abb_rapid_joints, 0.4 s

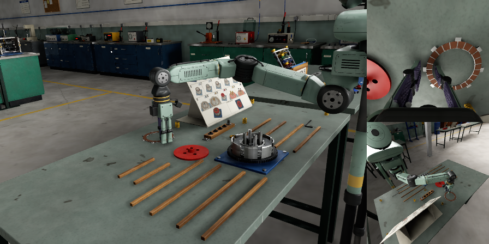R joints -3 105 -100 61 109 -89 -4, 764 360 19, 0 0 -100, 92 -38 0, 33. Torso joints 606. Base. Camera -47 1216 468, 60 -73 -31, -78 -63 -4
MoveAbsJ [-3.3,105.4,-100.4,61.4,108.6,-88.7,-4.5], vmax, fine, tool0;
g_MoveTo 32.8;
Set_torso [605.9];
Set_base [0.0,0.0,0.0];

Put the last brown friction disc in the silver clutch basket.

MoveAbsJ [-3.2,105.2,-100.4,61.7,108.4,-88.4,-4.3], vmax, fine, tool0;
g_MoveTo 12.8;
Set_base [-0.2,-0.2,0.0];
